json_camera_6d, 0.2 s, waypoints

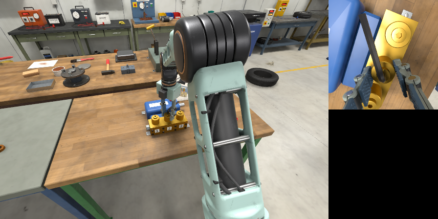R 19 25 742, 0 76 65, 77 42 -48, 40. Base. Camera 1486, 0 -76 -65
{"arm": {"position": [0.019, 0.025, 0.742], "rotation": [0.637, -0.504, 0.584, 0.771, 0.418, -0.480], "gripper": 0.040}, "base": [0.000, 0.000, 0.000]}

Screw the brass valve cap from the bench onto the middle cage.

{"arm": {"position": [0.019, 0.026, 0.741], "rotation": [0.855, -0.336, 0.395, 0.519, 0.554, -0.651], "gripper": 0.030}, "base": [0.000, 0.000, 0.001]}
